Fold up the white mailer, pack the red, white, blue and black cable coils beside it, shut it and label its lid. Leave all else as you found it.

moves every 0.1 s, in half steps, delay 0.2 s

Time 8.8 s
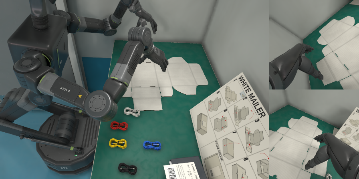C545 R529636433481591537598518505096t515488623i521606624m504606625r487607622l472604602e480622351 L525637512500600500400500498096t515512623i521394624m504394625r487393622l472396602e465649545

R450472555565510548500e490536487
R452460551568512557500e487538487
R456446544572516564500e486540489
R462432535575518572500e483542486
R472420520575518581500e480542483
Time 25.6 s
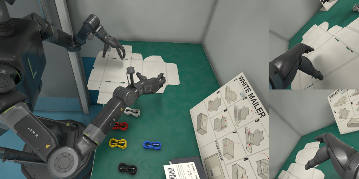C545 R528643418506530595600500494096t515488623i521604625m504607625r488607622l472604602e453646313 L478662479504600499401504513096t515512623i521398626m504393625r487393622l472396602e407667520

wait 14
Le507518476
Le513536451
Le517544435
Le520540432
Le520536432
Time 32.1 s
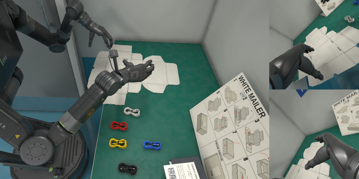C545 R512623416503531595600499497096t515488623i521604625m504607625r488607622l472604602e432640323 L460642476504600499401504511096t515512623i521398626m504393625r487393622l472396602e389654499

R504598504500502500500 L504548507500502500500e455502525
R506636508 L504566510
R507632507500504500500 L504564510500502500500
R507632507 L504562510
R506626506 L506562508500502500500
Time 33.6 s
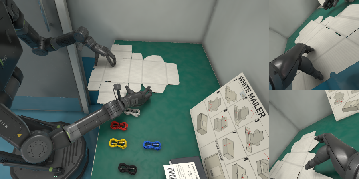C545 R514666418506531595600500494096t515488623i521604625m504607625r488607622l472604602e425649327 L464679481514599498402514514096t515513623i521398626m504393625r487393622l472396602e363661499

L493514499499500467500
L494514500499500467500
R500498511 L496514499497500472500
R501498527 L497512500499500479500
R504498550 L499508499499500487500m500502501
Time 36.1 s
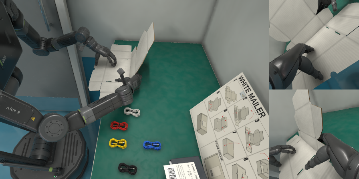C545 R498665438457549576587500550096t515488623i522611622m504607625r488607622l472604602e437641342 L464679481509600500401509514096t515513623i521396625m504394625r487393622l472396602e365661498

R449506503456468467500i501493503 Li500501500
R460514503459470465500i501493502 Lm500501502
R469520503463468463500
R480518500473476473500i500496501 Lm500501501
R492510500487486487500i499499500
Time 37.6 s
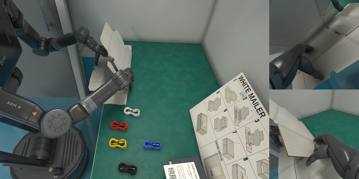C545 R491665439454571554576501565078t515500624i521593625m504594625r488593622l472596607e442633339 L464679481509600500401509514096t515512623i521394624m504393625r487393622l472396602e365661498

R548520486521530516500t500501498l500498501
R523516463499532507500t500502500i500491501m500496500
R503510441483534500500t501518500i499481501m500491499r500494500l500497501
R490506434476536499500t502532497i499474500m500487499l500495501
R476502439475534497500t501527497i500482500m500491499l500495500
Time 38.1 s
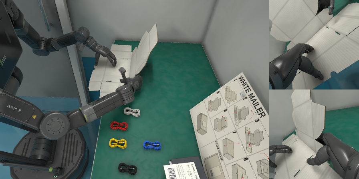C545 R502667436462552576590503543070t515506625i521595626m504587625r488589622l473590609e438639343 L464679481509600500401509514096t515512623i521394624m504394625r487393622l472396602e365661498

R465496453479528496500t499485499i501505499m500508500r500504500l500503499
R449490480484522496500t498474501i501513499m500511501l500503500e479500448 Lt500501500
R435486506487516496500i500514499r500504500
R429486528489516494500i500507499l500501500
R432490542490516493500
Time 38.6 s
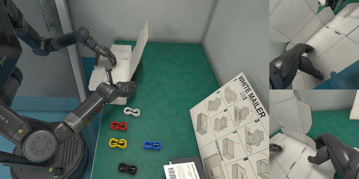C545 R494667425482566573598505519063t515510624i521589625m504587625r488588622l472590609e434637322 L464679481509600500401509514096t515512623i521394624m504393625r487393622l472396602e365661498

R445494558490520493500i500498500 Lm500502502
R460498571487524493500i500496500
R482502581486530492500i501494501
R503508582484532487500i501494501e497526613
R521512578486532486500i501495501e500512613
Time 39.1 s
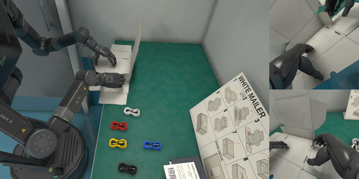C545 R481666437498574568600500502070t515505624i521593624m504588625r488589622l472590609e428647330 L464679481509600500401509514096t515512623i521394624m504393625r487393622l472396602e365661498

R537514571487528484500i500496501 Lt501500500
R541514555490522487500
R541514538493516490500
R535510521496510493500
R530508513497506494500
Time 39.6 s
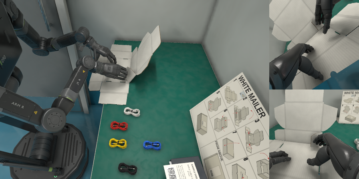C545 R487668453521579558597488480067t515505624i521587626m504588625r488589622l472591609e428650355 L464679481509600500401509514096t515512623i521394624m504393625r487393622l472396602e365661498

R520506506
Ri500501499
hold
Ri500502499
Lt500499500m499503502
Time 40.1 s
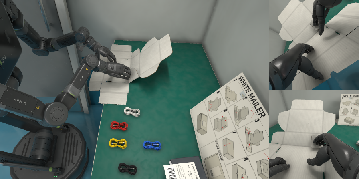C545 R492670455526579556596485476067t515505624i521586625m504588625r488589622l472591609e428649361 L464679481509600500401509514096t515512623i521394624m504393625r487393622l472396602e365661498

Ri500502500
hold
R506504500 Lt501498500
R507504499
R507504499 Lt501497501
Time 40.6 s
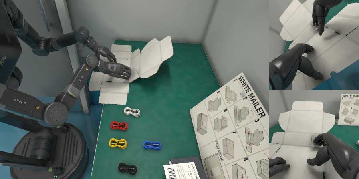C545 R492670455526579556596485476068t515505624i521588625m504588625r488589622l472591609e428649361 L464679481509600500401509514096t515512623i521394624m504393625r487393622l472396602e365661498

Ri500501501 Lt501496501
Lt501495502
Lt501495501m500504502
Lt501496501
R497494489501496504500 Lt501497500
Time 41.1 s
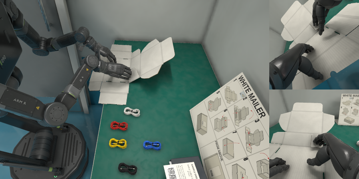C545 R492670455526579556596485476068t515505624i521589626m504588625r488589622l472591609e428649361 L464679481509600500401509514096t515511623i521394624m504393625r487393622l472396602e365661498

R482476465506486511500i500500499
R468458442510478516500e513496411 Lt500498500
R460446429513472516500
R448452425513474510500i500499500 Lm499505503
R427470421511482503500
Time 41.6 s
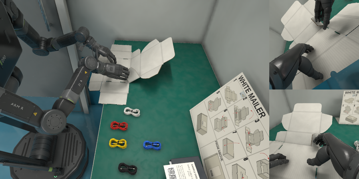C545 R487665448516578561599492485068t515505624i521589625m504588625r488589622l472591609e429649352 L464679481509600500401509514096t516510623i521394624m504393625r487393622l472396602e365661498

R407496421510490496500
R398520426510494493500e422530400
R395544435510494490500e408528402
R400562445510494490500 Lm500505502
R405578453510494490500
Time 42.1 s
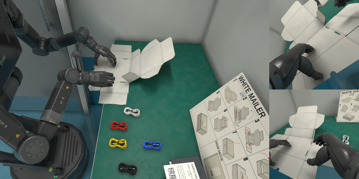C545 R467661430509572569600492496068t515505624i521588625m504588625r488589622l472591609e420653327 L464679481510600500401510514096t515509623i521394624m504393626r487393622l472396602e365661498

R414592465510496493500
R428604482508496494500e394520467 Lm500505501
R451610501e415522497
R473590518503498497500e445524521
R491548534
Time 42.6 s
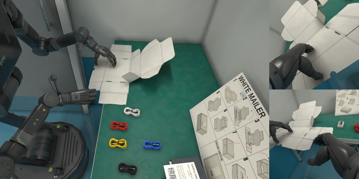C545 R445682421511565575599484499068t515505624i521588625m504588625r488589622l472591609e393659311 L464679481509600500401509514096t515509623i521394624m504393625r487393622l472396602e365661498

R500496534497498500500
R503454523494496500500
R501430516490494501500
R499422521487492501500i500501500e559490514 Lm500505503
R500426540484488501500e574492534 Lm501505503
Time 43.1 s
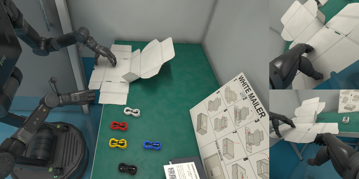C545 R443686427510566574599483501067t515505624i521587625m504588625r488589622l472591609e389662316 L464679481509600500401509514096t515510623i521394624m504393625r487393622l472396602e366661498

R501438555482484501500e582492554
R507454566477476503500
R511474576470470504500
R513494575470466504500
R513508561475470503500 Lm500506502
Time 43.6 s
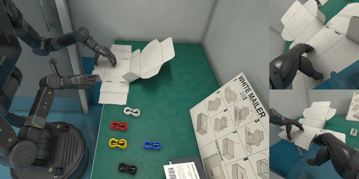C545 R442671438500577564598486516068t515505624i521588625m504588625r488589622l472591609e406660325 L464679481509600500401509514096t516510623i521394624m504393625r487393622l472396602e366661498

R511518545482476501500
R511520531486484500500
R508518523490488501500i501501501
hold
R504504504i500499500m500501500
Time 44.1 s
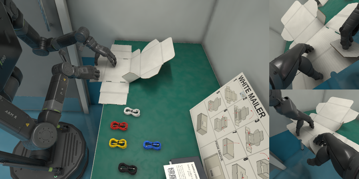C545 R444674449488587548592492538068t515505624i521588625m504587625r488589622l472591609e422654339 L464679481509600500401509514096t516510623i521394624m504394625r487393622l472396602e365661498

hold
hold
hold
Rr500501500
R501496496501502501500 L497522497t499488503i500509502m500506501r500503500l500502501
R494468480508512500500e490506482 L499516499t499483503i500515502m500510501r500509500l500506503
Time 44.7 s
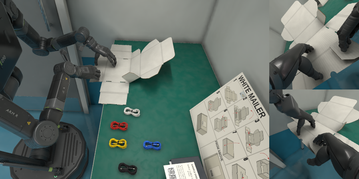C545 R444675450486588546592493540068t515505624i521588625m504588625r488588622l472591609e423654341 L464679481509600500401509514096t516510623i521394624m504393625r487393622l472396602e365661498

R489438466517522500500e480512472 L500504497t500483501i500516501m500513500r500512500l500508504
R489416458521526499500e477512472 L501480499t500488500i500513500m500514501r500512500
R499416462516516496500e494500480 L494460500500500506500t500497500i500507501m500514501r500512500l501504502
R530424484496490490500e548462497 L472448506499498490500t500497500i500505500m500512500r500505500l501507503
R564440510477464486500e593422514 L446458511496494473500t500491500i499506500m500502500r500505500l500508503
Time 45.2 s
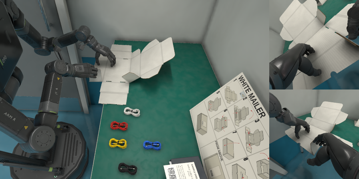C545 R443663444494582557596489526068t515505624i521588625m504588625r488589622l472591609e420655337 L464677481506600500401506514071t515494624i521412625m504405625r488407622l472404606e367661499

R586460530466450483500e607400526 L431480521494492460500t501474497i499515499m500503500
R593478537463448483500 L432504525496492453500t500501500i500501500l500501500
R593496540462448482500 L443530525496492450500t500508500i500496500m500504500l500501500
R592508544462446482500 L459550521496492450500
R588524545465446482500 L477554514497492460500t500505500i500497500l500501500
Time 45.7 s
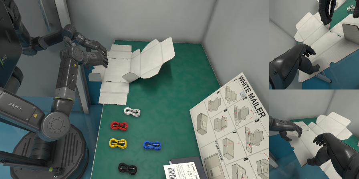C545 R459653448490593535581487557068t515505624i521588625m504588625r488589622l472591609e438639340 L452671485532595497406533509052t515483624i521420625m504412625r488414622l472411609e346661498

R582536545465448482500 L492544508499492470500
R572554544466452483500 L500524503500496483500
R558568541472458486500 L501510499
R538584535483474491500e493488572
R523588528e493492549
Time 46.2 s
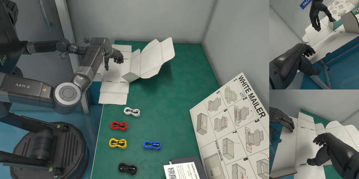C545 R479661458495600502548500588068t515505624i521588625m504588625r488589622l472591609e449621358 L449680488556583498417556503062t515492624i521415625m504414625r488414622l472412609e325658489

R508572514e497494525
R501550504e496502513
R499536499
R499530499501500499500
R499528496
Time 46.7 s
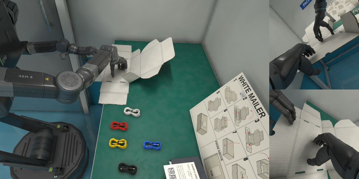C545 R483677463498600497541503591067t515505624i521587625m504588625r488589622l472591609e448619369 L449680488556583498417556504062t515492624i521415625m504414625r488414622l472412609e325658489

Ri500502500
Ri500503500m500503501
hold
Rm500504501
Ri500504501
Rt501501501i500505501m500505502
L506500500
Ri501506500m500505501
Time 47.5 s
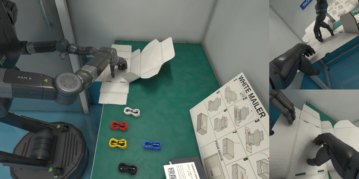C545 R484677463500600500541500591066t515505624i521586625m504586624r488589622l472591609e447620368 L449680488556583498417556504062t515492624i521415625m504414625r488414622l472412609e325658489

hold
Rt500501499i501507499m500506501
L504500501
hold
Ri500507500m500506502 Le501506484
Rt500501500i500504500m500507502 Le503516463
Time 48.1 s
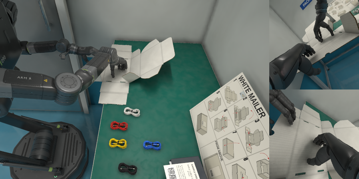C545 R484677463500600500541500591066t515506624i521587625m504587625r488589622l472591609e447620368 L449680488556583498417556504062t515492624i521415625m504414625r488414622l472412609e326658489

Le506522446
Ri500503500m500508502 Le510524439
Ri500502500 Le513522439
Rt500500501m500508502
Ri499501500
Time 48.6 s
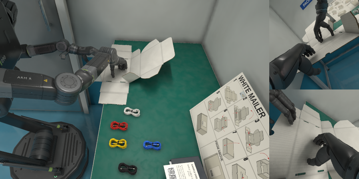C545 R484677463500600500541500591068t515506624i522590625m504587625r488589622l472591609e447620368 L450680488556583498417556504062t515492624i521415625m504414625r488414622l472412609e327662481

Ri499500500m500509502
hold
Ri499499500
Rm500510502
Ri499498500 L516504499
Rm500511503 L540508500
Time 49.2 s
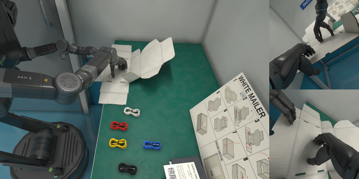C545 R484677463500600500541500591068t515506625i521591625m504587625r488589622l472591609e447620369 L449680488556583498417556504062t515492624i521415625m504414625r488414622l472412609e328663476

Ri500497501 L547494501
Rm500512503 L533464501e535510510
Ri500497500 L520440500500500503500e525504517
Rt500502500i500499500m500505501 L518432499e533506516
Rt500507500i500497500m500501500 L528432500e548510511
